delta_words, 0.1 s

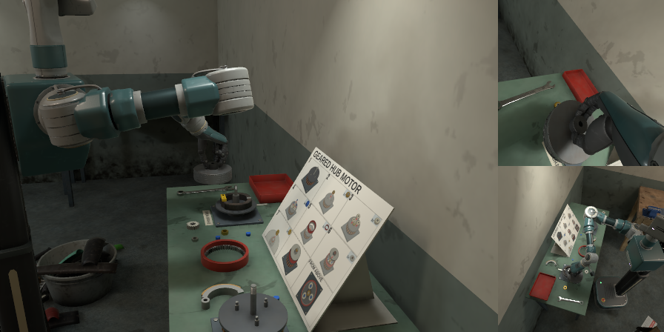R -116 421 1277, 0 100 0, 76 0 65, 27, tips 14 27 124, 24 68 125, 5 69 125, -10 43 56, -22 42 51. Base. Camera 585, 0 32 95, 100 -1 0

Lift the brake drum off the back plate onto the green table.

R left 43 down 17 away 21 cw 6 close 15t503529489i498484495m501484494r500500500l501500500
